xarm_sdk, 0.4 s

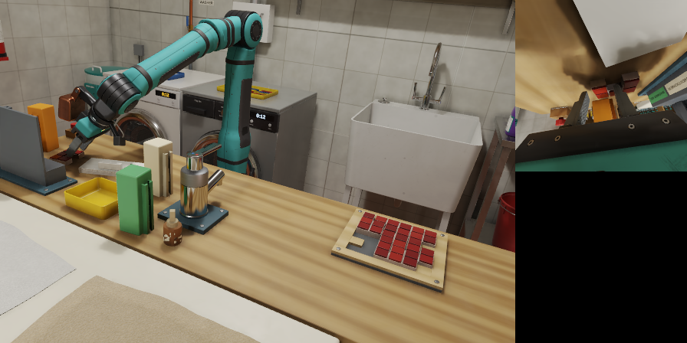R 519 -312 26, 2 -63 -77, 100 3 0, 45. Camera 1385 408 441, -89 -20 -40, -25 96 8
arm.set_servo_cartesian([519.4, -312.3, 26.0, 179.7, 39.3, 91.3])
arm.set_gripper_position(347)

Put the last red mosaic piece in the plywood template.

arm.set_servo_cartesian([519.2, -312.2, 23.9, 180.3, 39.2, 91.7])
arm.set_gripper_position(37)
